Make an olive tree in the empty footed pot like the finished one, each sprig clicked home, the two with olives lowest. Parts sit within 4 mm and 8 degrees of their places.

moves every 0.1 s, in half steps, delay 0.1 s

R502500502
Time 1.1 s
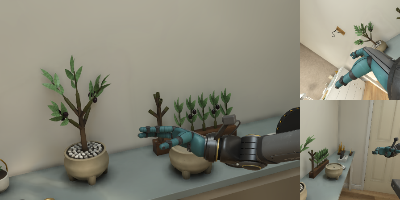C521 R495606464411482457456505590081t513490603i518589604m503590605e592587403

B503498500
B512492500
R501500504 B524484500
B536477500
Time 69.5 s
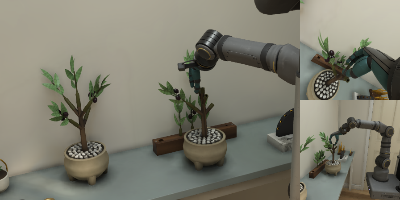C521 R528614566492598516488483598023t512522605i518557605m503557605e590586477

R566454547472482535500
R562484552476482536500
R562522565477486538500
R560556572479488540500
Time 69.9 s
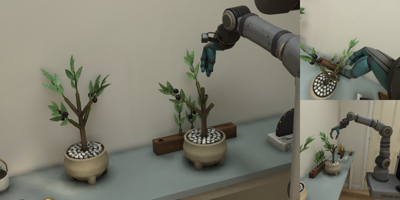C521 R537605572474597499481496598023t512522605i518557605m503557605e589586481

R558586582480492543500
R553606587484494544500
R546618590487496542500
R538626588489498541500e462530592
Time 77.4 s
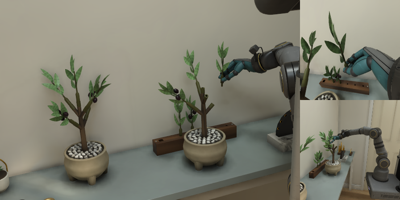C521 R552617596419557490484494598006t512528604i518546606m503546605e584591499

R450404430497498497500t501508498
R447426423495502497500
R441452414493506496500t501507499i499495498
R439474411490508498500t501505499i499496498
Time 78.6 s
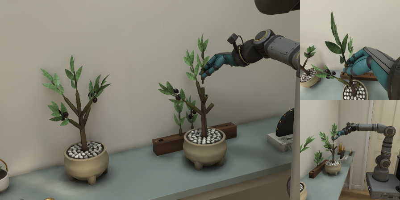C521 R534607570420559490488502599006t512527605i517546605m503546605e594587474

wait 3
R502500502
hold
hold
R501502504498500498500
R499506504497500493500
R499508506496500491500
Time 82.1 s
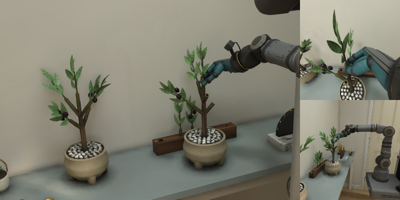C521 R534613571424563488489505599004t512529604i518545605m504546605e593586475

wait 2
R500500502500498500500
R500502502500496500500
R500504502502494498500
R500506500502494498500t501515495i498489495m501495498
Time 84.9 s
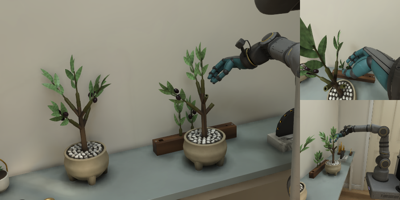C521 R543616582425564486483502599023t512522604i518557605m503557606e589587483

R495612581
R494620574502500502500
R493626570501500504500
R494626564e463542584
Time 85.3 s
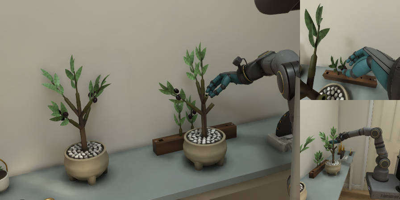C521 R542633594424563486482501598023t512522604i518557605m503557606e582590497

R492622558501502504500
R484612546
R474600533
R468578518
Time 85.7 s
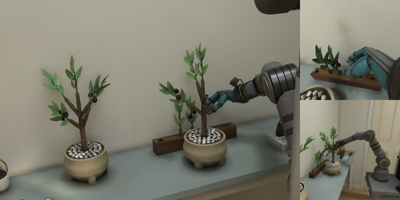C521 R540652603423562486482500598023t512522604i518557605m503557606e577597510

R464558506
R473536500
hold
hold
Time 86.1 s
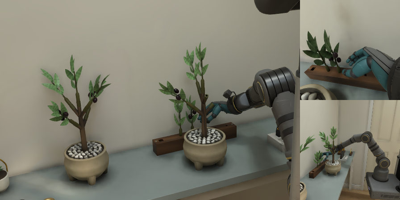C521 R535661604423562487483500599023t512522604i518557605m503557606e575600514

R498502500
hold
R500500500500500502500
hold
hold
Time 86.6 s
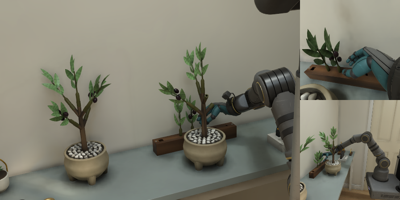C521 R535661604422562487483500599023t512522604i518557605m503557606e574601515

R500498500
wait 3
R500498500
hold
hold
R488508497t501503500i500498500m500499500
R477518495t501507499i500495499m500497499
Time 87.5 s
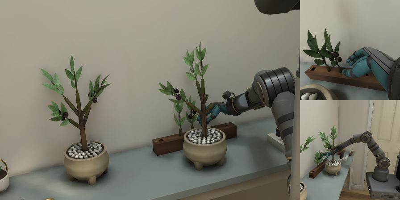C521 R535661604422561487483500599023t512522604i518557605m503557606e574601515

R466524495t500502500i500498500m500499500
R464526494t500499500
R468524495500500498500
R472522496i500501500
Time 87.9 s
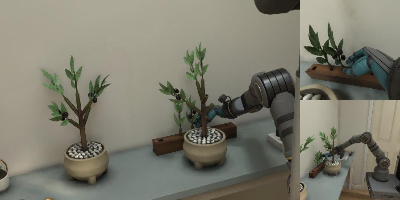C521 R530664603422561487483500599017t513525604i518554605m503555605e573601515

R480516496
hold
hold
Rt500502500i500497500m500497500
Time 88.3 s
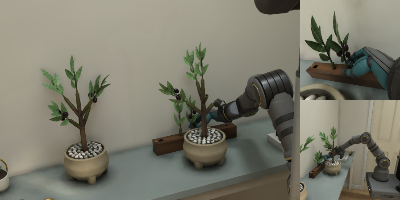C521 R527667603423562487483500599019t513524604i518555605m504555605e572602515

Rt500504500i500495500m500495500
Rt500504500i500495500m500495500
Rt500504500i500495500m500495500
Rt500504500i500495500m500495500
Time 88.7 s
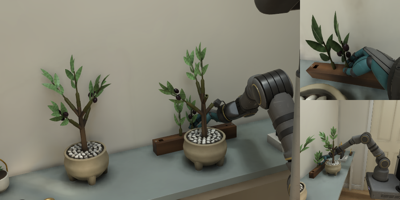C521 R527667603423562487483500599011t513527604i518550605m504552606e572602515

Rt500504500i500495500m500494500
Rt500499500i500499499m500494499
Ri500500499m500493499
Rt500505499i500496499m500498499
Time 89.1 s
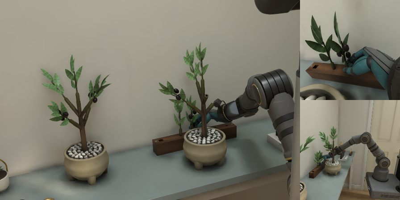C521 R527667603423562487483500599008t513527605i518548605m504547606e572602515

Rt501511498i499493499
hold
Rt500509497i499494498m500499499
Rt500508497m500498499
hold
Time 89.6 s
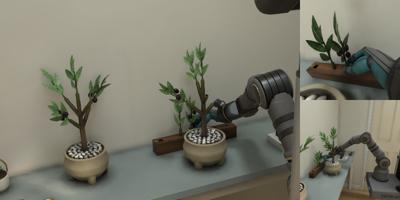C521 R527667602423562487483500599006t513529605i518547606m504547605e572602515

hold
R500490502
R500478502
R500468502
R502466500t501506498
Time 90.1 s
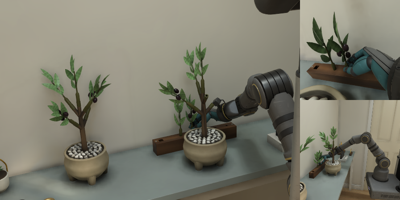C521 R527665603423562487483500599005t512529604i518547606m504547605e572602515

R502474500t501505499i500495499m500499500
hold
Ri500495498
hold
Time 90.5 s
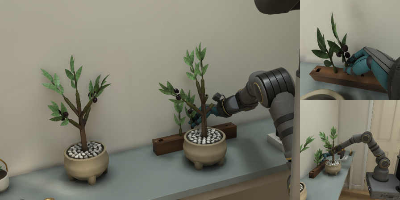C521 R527662603423562487483500599006t512529605i518546606m504548606e572600514

hold
hold
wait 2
R500502500
hold
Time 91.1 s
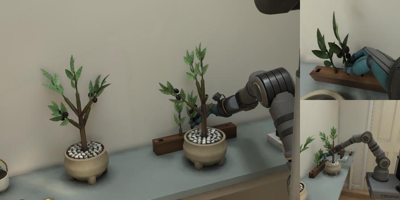C521 R527662603423562487483500599006t512528605i518546605m504548606e572600513

hold
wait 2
R506488501498502502500
R515476499495504505500
R529466498492510510500
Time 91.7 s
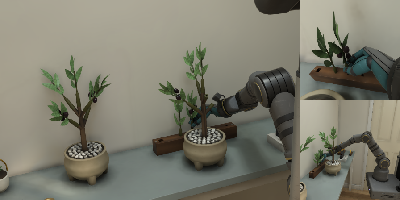C521 R527662603422562487483500599006t512528605i518546605m504548606e572600513

R544462495489514514500
R561456493485520521500
R574450487480524526500
R578440478477528530500
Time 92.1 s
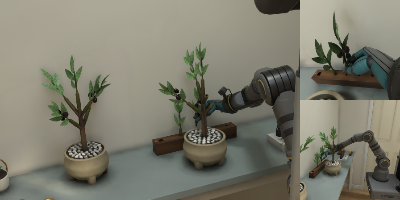C521 R532656602418556489489504599006t512528605i518546605m504548606e575598511

R575432465476528534500
R566422449476528536500
R561414435476526536500
R553408426476526536500t502507498
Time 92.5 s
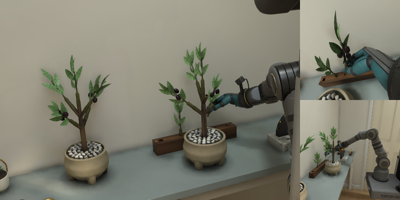C521 R544646598408540496503516599006t512528605i518546605m504548606e581592503

R548406420476526536500
R542412421476524536500t502508498i499495498
R534422428476522536500i499494498
R521442439474520533500
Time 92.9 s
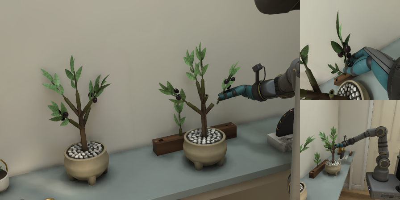C521 R551631586402521506512530595006t513529605i518546606m504548606e589587485

R510462453475518531500t502507498
R497484467478514526500t501505498i500495498
R487500475482510519500
R476514480487506512500
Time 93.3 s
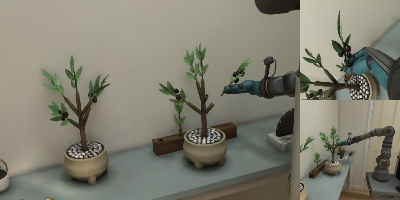C521 R554623578401505515515544588006t513529605i518546606m504548606e594586473

R471524483492502507500
R475522491
hold
hold
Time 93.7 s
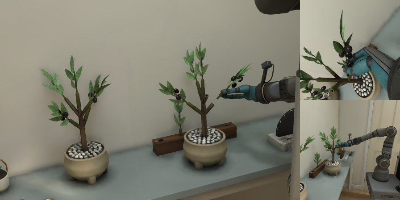C521 R550625575401501517515550585006t513528604i518546605m504548606e595587470

hold
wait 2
R500500500500500498500
R498500500501500494500
R496500499502500492500
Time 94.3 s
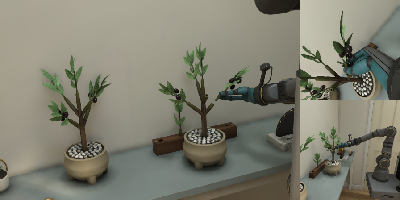C521 R549626575401501517515550585006t513528604i518546605m504548606e595587471

R494500501502500490500
R494502501502500490500
R494502499502498490500
R492504498502498492500
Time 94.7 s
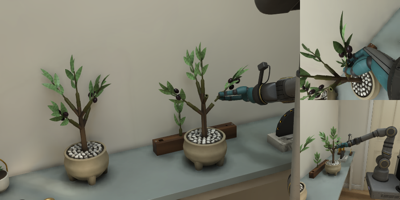C521 R548626574402505516517548586006t513528604i518546605m504548606e595587470

R490508498
R488512497499500496500
R486514497
hold
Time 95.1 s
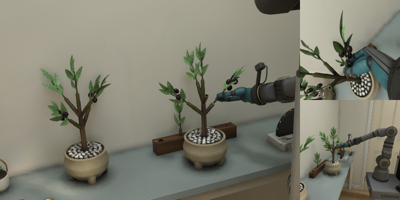C521 R547627574402509516518547586006t513528604i518546605m504548606e595587470

R494506501500500500500
R498502502
hold
hold
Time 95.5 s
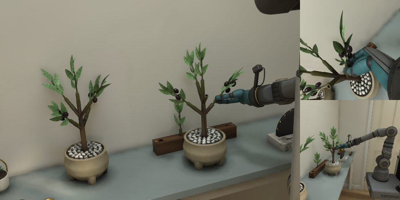C521 R546629574402509516518547586006t513528604i518546605m504548606e595587470

hold
R496504499t502511497i499492497m500498499
R490510498t503518494i499488495m500495498
R484514497t504522492i498485493m500494497
R484516497
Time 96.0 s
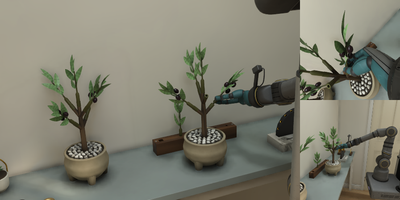C521 R545629573402509516518547586005t513529604i519546605m504547606e595587470

R488512497t503520492
Rt503524490i502483493
Rt503527488i502482492m500495498
R492510500t503530485i501480490m501494497
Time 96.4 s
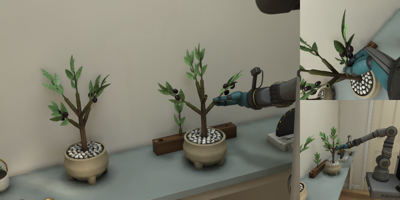C521 R544630573402509516518547586004t514529605i515545605m503546605e595587470

hold
Rt502529486
Rt501528486i498481490
hold
R498504502
R503502503
R508498502
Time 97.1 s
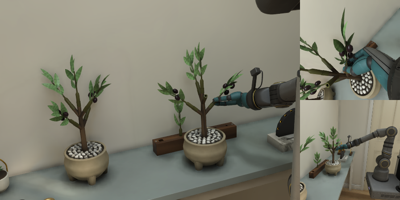C521 R544630573402509516518547586003t515530604i518545605m504546605e595587470

R512496503
hold
hold
hold
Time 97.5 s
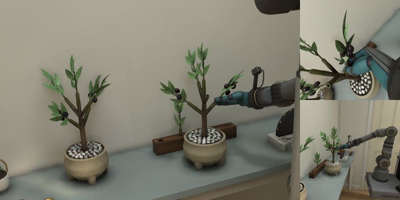C521 R545630573402509516518547586003t513530604i518545605m504547605e595587470

hold
R502498502
hold
hold
R503496503
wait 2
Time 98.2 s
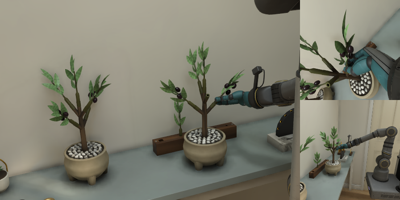C521 R545630573402509516518547586003t513530604i518545605m504547605e595587470

R504496501
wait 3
R502498502500498498500
R500500502500496498500
R498502502501494496500
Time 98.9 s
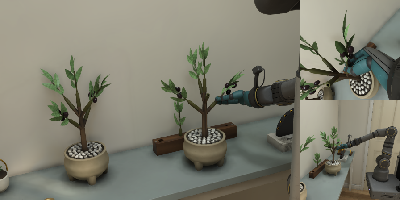C521 R546630573402510516518547586003t512530604i518545605m504547605e595587469

R496504501501494496500t502521491i499484492m500495498
Rt501508498i500495498m500498500
Rt500499500i501500500m500501500
R498500502500498500500t500499500i501501500m500501500
